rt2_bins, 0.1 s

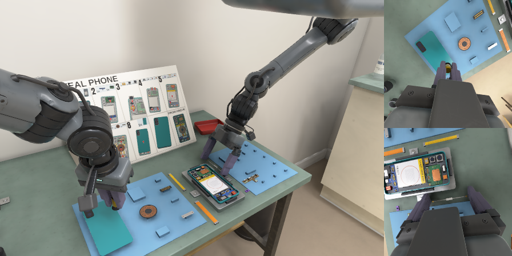R 304 -101 15, 0 50 -86, 100 0 0, 94. L 225 256 102, 18 -18 -97, -70 -71 0, 14. Base. Camera -221 378 521, 71 -52 -47, -57 -82 4

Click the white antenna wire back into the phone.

0 128 128 128 128 128 128 23 128 128 128 128 128 128 255 128 128 128
